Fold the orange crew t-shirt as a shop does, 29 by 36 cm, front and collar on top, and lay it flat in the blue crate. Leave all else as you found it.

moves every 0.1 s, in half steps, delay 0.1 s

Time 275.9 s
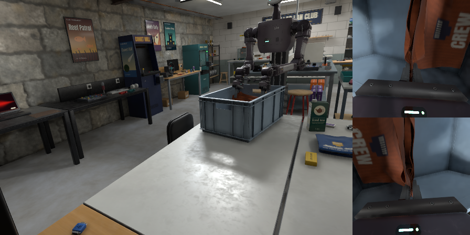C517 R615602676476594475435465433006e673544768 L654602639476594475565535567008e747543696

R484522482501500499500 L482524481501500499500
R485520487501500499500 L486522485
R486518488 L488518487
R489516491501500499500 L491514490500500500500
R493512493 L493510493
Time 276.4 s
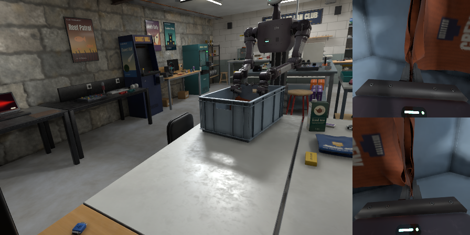C517 R610609671477594476434467432006e669540760 L649609633477594476566533568008e739540692

R497504497 L497506497
hold
hold
hold
R500498503
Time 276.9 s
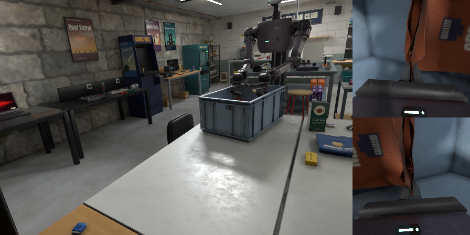C517 R609611670477595477434467432006e668539758 L647611632477594476566533568008e737538691

hold
hold
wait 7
R503498503 L503498503
R504498504 L504498504 B502500500
R507498507 L507498507 B504499500
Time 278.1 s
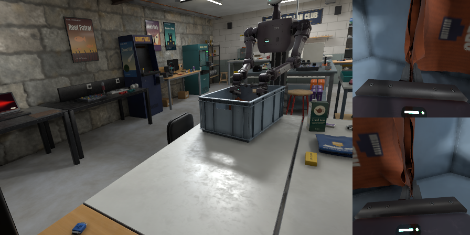C517 R609611670477595477434467432006e668539758 L647611632477594476566533568008e737538691

R508498509 L508498509e505500493 B505499500
R509500510 L511500509e507502496 B506499501
R512500513 L512498510e507504502 B507499501
R514498515 L515498513 B509499500
R516498518 L515498516 B510499500
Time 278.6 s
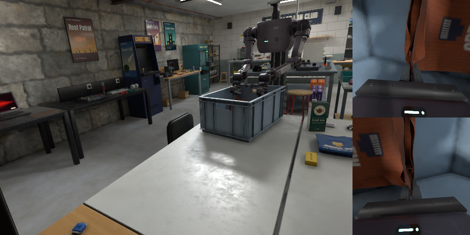C517 R609611670477594476435467432006e667540758 L648611632477594476566533568008e738540690

R518498516 L516500518 B511498501
R519498518 L518498516 B511498501
R519498521500502500500 L520498519501502499500 B512498501
R520500522e506508522 L522498521 B514498500
R525498521 L523498522 B515498501
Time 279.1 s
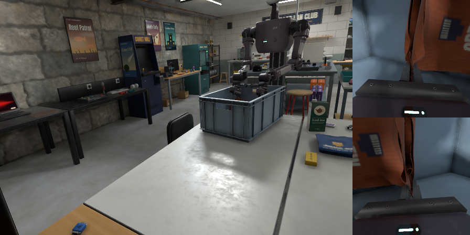C517 R609611670477594477434467432006e666543760 L648611633477595477566533568008e738543689

R523498522 L522500521 B515498501
R523500522 L523500519 B515498501
R524498524 L524498524 B516498501
R526498525 L526498525 B516497501
R526500525 L524498524 B516497501
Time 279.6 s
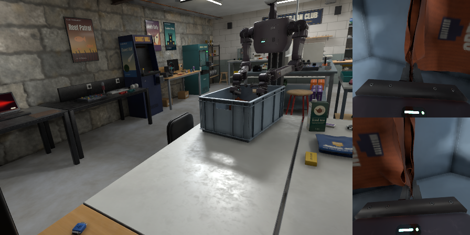C517 R609611670477594476434467432006e663546762 L648611632477595477566532568008e739545688

R524500524 L523498522 B516498501
R524498524501502499500 L524498524 B516498501
R524498524 L526500523500502500500 B516497500
R526498523 L523498522 B516497501
R524500524 L523498522 B515498501
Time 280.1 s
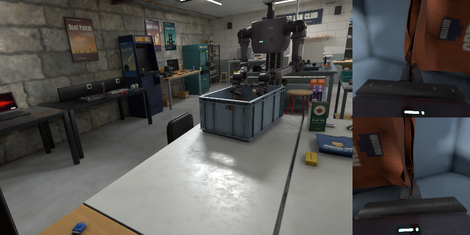C517 R609611670477595477434468432006e660547763 L647611633477595477566532568008e740547687

R523500522 L522500521 B514498501
R522498521 L522498521 B514498500
R520498519 L520498519 B514498501
R519500518 L519500518e521500500 B512498501
R518498517 L516500515e520500498 B511498501
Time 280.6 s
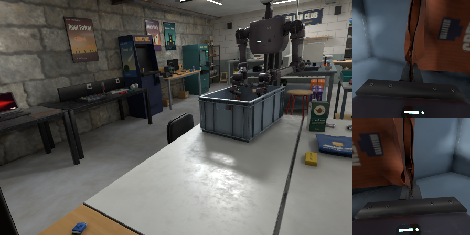C517 R609611671477595477434468432006e657548764 L647611633477595477566532568008e741547685

R516498518500502500500 L516498515e514500504 B510499500
R513498515 L516498515 B509499500
R513500512 L513498512 B508499500
R512498511 L509498510 B507499501
R508498509 L507498507 B506499501
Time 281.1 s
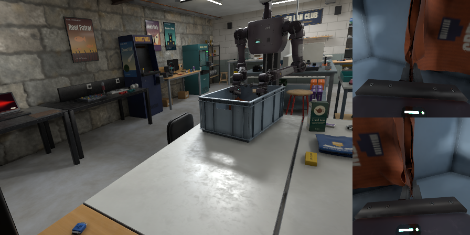C517 R609611671477595477434468433006e654548765 L647611633477595477566532568008e742547683

R507500507 L505498506 B504499500
L505498506 B502499500
R504498504
hold
L501500501
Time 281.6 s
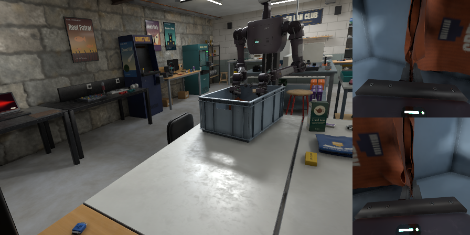C517 R608611671477595477434467432006e653548765 L647610633477595477566532568008e742547682

hold
hold
hold
hold
hold
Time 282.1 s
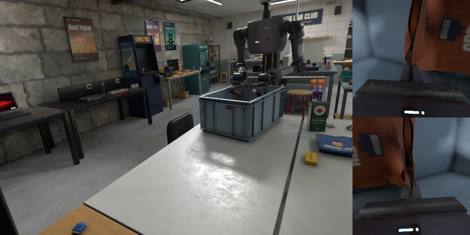C517 R608611671477595477434468432006e653548765 L647611633477595477566532568008e742547682

R497504497 L499504499
R493510493501500499500 L493510493501500499500
R489514491 L488514489
R487516488501500499500 L487516488501500499500
R485518486501500499500 L488518487
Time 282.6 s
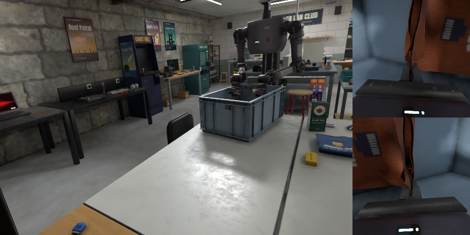C517 R607613669478595478434468432006e653548763 L645613631478595478566531568008e739547682

R484520485502500496500 L487520485501500499500
R485522484 L485524486503500497500
R485526484503500497500 L484524485
R484526485 L485526484500500497500
R484526485501500499500 L484526485502500496500
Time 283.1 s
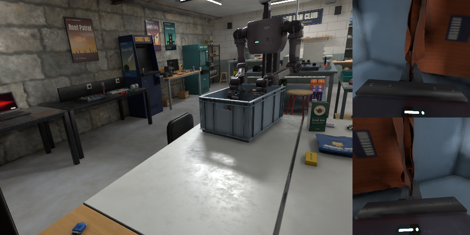C517 R602620664480596480433472431006e652547754 L641620626480596479567529569008e731547679

R488528487502500496500 L487526488503500497500
R487528488503500497500 L489526488
R488526489503500497500 L489526488501500499500
R491524490 L489526488503500497500
R491524492501500499500 L489524491
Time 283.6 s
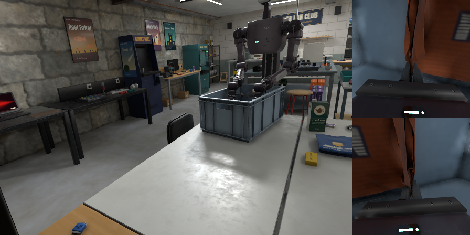C517 R598628660482597482432475431006e648546746 L637628622482597482567526569008e723546675

R491522492503500497500 L492522494501500499500
R492520494e477492477 L495520494501500499500
R496518496501500499500e478494485 L495516494501500499500
R496514498501500499500e481494488 L497512497501500499500
R497508500e482494489 L499510499
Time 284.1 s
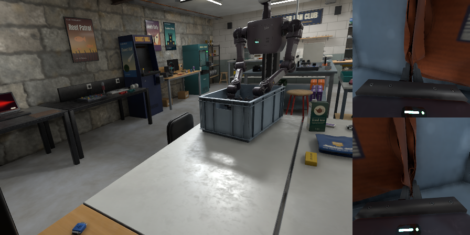C517 R596635657484597484432477430006e644544740 L635634620484597484568523570008e716544672

R499504501 L500506500
hold
hold
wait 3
R503498500 L500498500
hold
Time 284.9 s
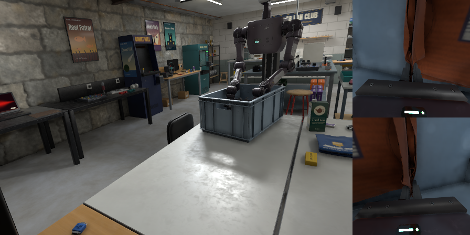C517 R596636657484597484432477430006e642544739 L634636620484597484568523570008e714543671

hold
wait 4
R500500500 L501500501
R500504500 L501504501
R500504500 L500504500
R500504500 L500506500
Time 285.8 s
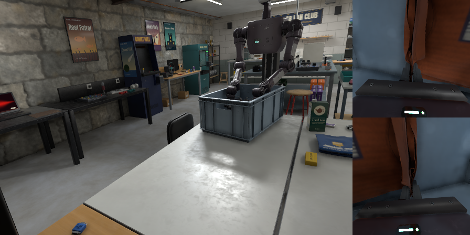C517 R596636657484597484432477430006e642543738 L634636619484597484568523570008e713543671

R500506500 L500506500
R499508501 L500506500499500501500
R499506501499500501500 L499506499
R500504500499500501507 L499504499499500501505
R499502499499500501500 L499502499
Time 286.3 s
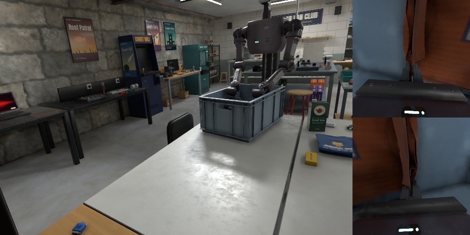C517 R595638656484597483432476430006e641543737 L634638619483597483568523570008e712542670

R496500498499500501509 L499502499499500501508
R496500498497500503500 L496500498497500503500
R496500498497500503508 L496498498497500503515
R496498498497500503500 L497498497497500503500
R495496494497500503507 L496498496497500503507
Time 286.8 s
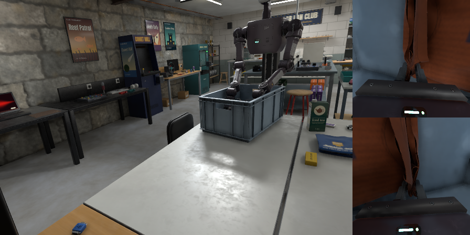C517 R594639655482597481433474431023e641543737 L633639618482597481567526569023e711542670

R495498494497500503500 L495498494497500503500
R495498494496500504500 L492498494496500504500
R492500494496500504500 L492498494496500504500
R491500492496500504500 L492498491496500504500
R491498490496500504500 L491498490496500504500
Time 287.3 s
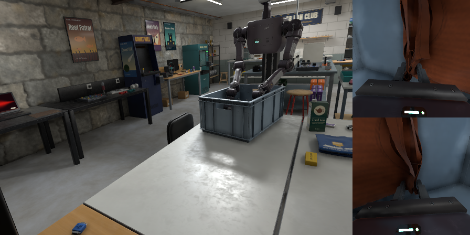C517 R592639653479595478434470432030e640542736 L631639616479595478566530569030e710542669

R489498488496500504500 L489498488496500504500
R488498489496500504500 L488500489496500504500
R488498489496500504500 L488498489496500504500
R489498491497500505500 L489498488496500504500
R491498490497500505500 L491498490496500504500
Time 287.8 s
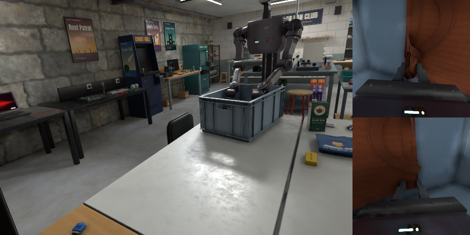C517 R589639650476594474435465433030e638541733 L627639612476594474565535567030e707540667

R491498490496500504500 L491496490496500504500
R491496490496500504500 L492498491496500504500
R491496492496500504500 L492496491496500504500
R492498494497500503500 L491496492
R491496492497500503500 L492496494497500503500
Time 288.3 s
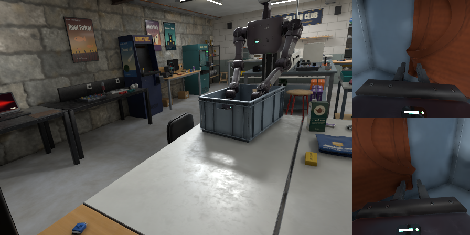C517 R586639647472591471436460434030e636539730 L624639609472591471564540566030e703538665

R493496493497500503500 L493496493497500503500
R495496494497500503500 L496498493497500503500
R495496494497500503500 L496496496498500504500
R495496494497500503500 L496494496498500504500
R497498497 L496496496497500503500
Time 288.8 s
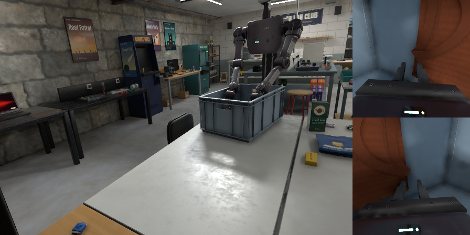C517 R583639644469590469437456436030e634537727 L622639606470590469563544565030e700536664

R496496498499500501500 L496496498
R496496498 L499496499
R500496503499500501500
R503496503 L503496503
hold
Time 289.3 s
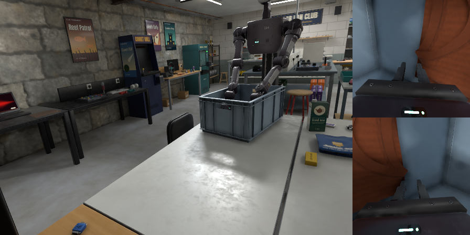C517 R582639643468589467438455436030e633536725 L620639605469589468562545564030e698534662

hold
hold
hold
L504494504
R503494503
hold
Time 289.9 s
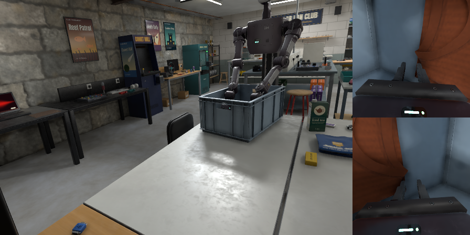C517 R582639643468589467438454436030e633536725 L620639605469589468562545564030e698534663

R502496506 L504494502499500501500
hold
L503496503
R501494501 L503494503
R501488501501500499500 L503488503501500499500
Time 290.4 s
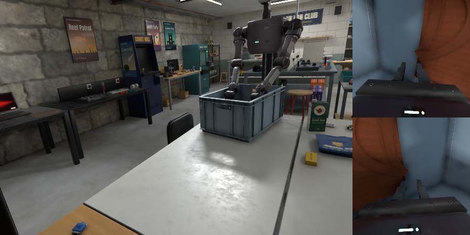C517 R582639643468589467438454436030e634537726 L621639605468589467562546564030e699535663

R503480503 L505482503
R504476504501500499500 L504474502501500499500e520510498
R505472506501500499503 L507470502501500499503e521510497
R505466503501500499500 L505468503501500499500e520508501
R505464503501500499506 L505464503503500497506
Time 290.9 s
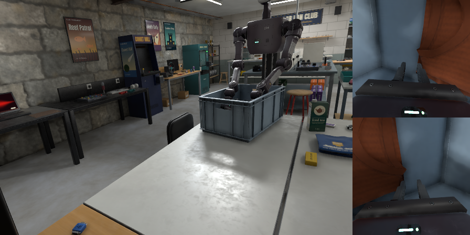C517 R583634643469590468437456436030e636539730 L621634606469590468562544565030e705538664

R504460504503500497500 L504458504
R504454504503500497505e501508516 L507454505503500497512
R508448506503500497500 L508448506503500497500
R509442510504500496507 L508440509503500497518
R511436509504500496500 L511436512503500495500
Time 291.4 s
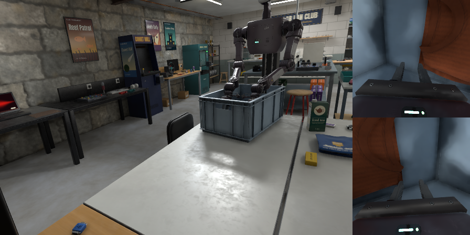C517 R584623644471591471436459435042e639542736 L622623606471591471563541566042e712542667

R512432511504500496506 L512432511503500495506
R512428513503500497500 L512430513504500496500
R513428518504500496507 L513428515504500496507
R515428516504500496500 L515428516504500496500
R513430518504500496505 L516430518504500496505
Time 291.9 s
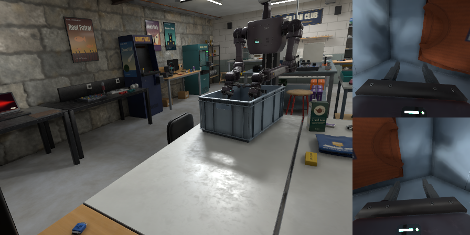C517 R587604647475593474435464433062e640544742 L626604610475593474565536567061e717544670

R514434519504500496500 L515432516504500496500
R514436519504500496500 L516436515503500495503
R513438521504500496500 L519438515
R511440522503500497505 L522440515503500497500
R514442525503500497500 L523442517504500496500
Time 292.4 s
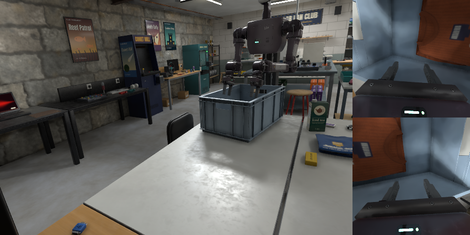C517 R591586652479595478434469432067e636545746 L630585614478595477566531568069e719545673

R515444526504500496500 L523444517504500496505
R514448525 L525448516503500497500
R514452525503500497504 L525452516503500497500
R515454526503500497500e487498506 L526454514503500497500
R514456525503502497500 L526458514503500497504e491500508
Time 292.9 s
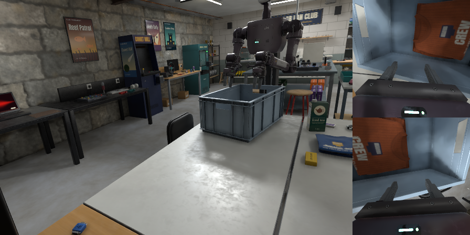C517 R594571658481596481433473431076e629544750 L636571618481596481567527569074e720546675

R513460523503502497500 L523462514503500497500e491498508
R511464522503500497503 L522464513502500496500e493498504
R510470520 L521470511502500496500
R510474518501500499500 L518474511
R509478516501500499500 L516478509501500499500
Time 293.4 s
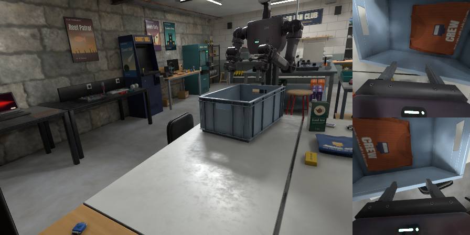C517 R598561664483597483432476430079e626544753 L642561621484597483568524569078e719546677

R508484512501500499500 L512484508501500499503
hold
hold
hold
R501498501 L501498501500500500503
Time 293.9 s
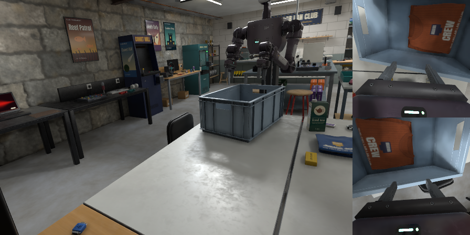C517 R599557667484597484432477430079e625543753 L645557622485597484568522570078e719546677

hold
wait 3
R501500501
L500502500
R501500501
hold
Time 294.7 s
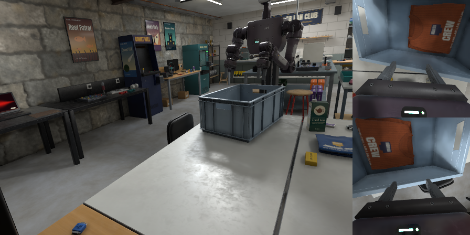C517 R599557667484597484432477430079e625543754 L644557622485597484568522570081e719546677

hold
hold
R501504501 L501504501
R501516501e503518495 L501516501e497518497
R501530501e502534493 L501530501e496534498
R503534500e499538493 L503534500e496538498
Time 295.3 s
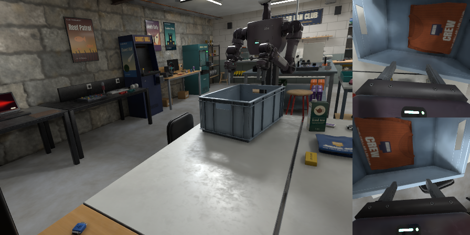C517 R599561667484597484432477430079e625545754 L644561622485597484568522570081e719547677

R500524500e500528494 L501524501e496528498
R501510501e500514494 L501510501e497514497
Re502502496
hold
hold
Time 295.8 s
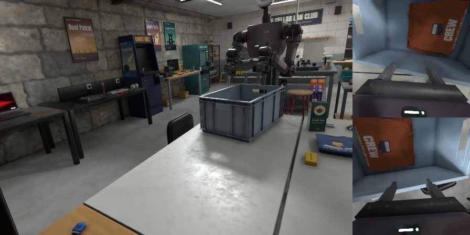C517 R599565666484597484432477430079e625551753 L644565622485597484568522570081e719553677

hold
R500508497 L496508501500500500497
R502516493 L493516501
R502520490 L490520501
R501524486501500499497 L487524501
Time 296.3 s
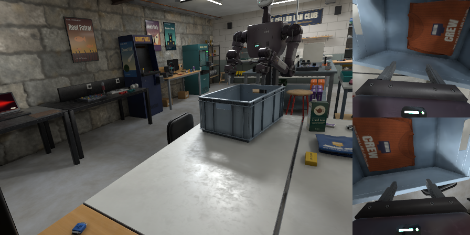C517 R599567665484597484432477430079e626551753 L643567622485598484568522570081e719553677

R499528484500500497497 L483528502
R499532484 L483532502500498500497
R499536484 L483536499
R501538483 L483538499501500501500
R499542484500498500497 L483542499
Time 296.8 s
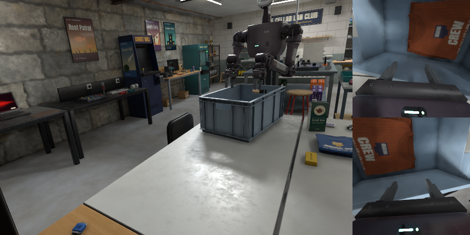C517 R598577660485598484432479430076e629552750 L638577622485598484568522570075e719553676

R498546486501500499496 L483544499501500499496
R498548486 L486548496
R495550486500500500500 L489550494
R495552488 L492552494
R496554490500500500497 L490554495500500500497
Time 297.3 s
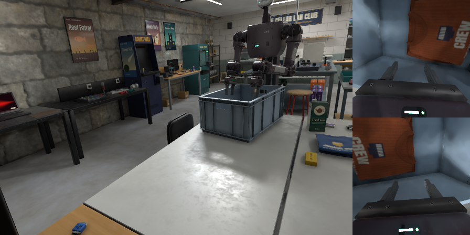C517 R597590656486598485432480430072e634552747 L634590620486598485568521571071e718553675

R496556490501500499500 L490556495
R496556490 L490556495500500500500
R494556490 L490556495
R495556491501500501497 L492554494499502499500
R495554491 L493552495500502497500
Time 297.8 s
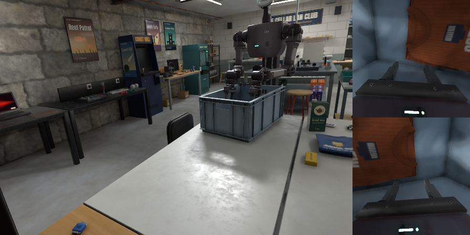C517 R595606653488598486432481430065e640552743 L631607618486598486568519571068e716552674

R495554494501500501500 L492552497500500500496
R493552495503500500500 L492550497
R493550498 L493548495499500499495
R493546498 L496544496e483490478
R496544498501500501497 L496542496
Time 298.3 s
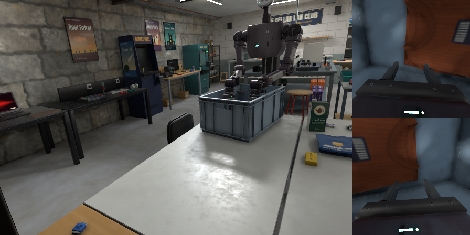C517 R593621651489598487432482429066e641550737 L629621616487598487568519571068e712551671

R494540500e484492485 L497538497501500499500
R496536501e479494489 L497534497
R496530504e481494490 L499528499
R497522503500500500500e485494489 L500522500
R500510503 L503510500
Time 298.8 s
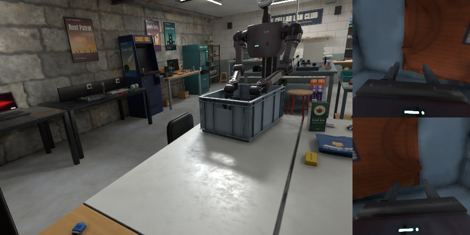C517 R592632651488598487432483429063e638549734 L628632615488598488569517571063e708548668

L503502500
L503498500
hold
hold
hold
R499504501 L501502501
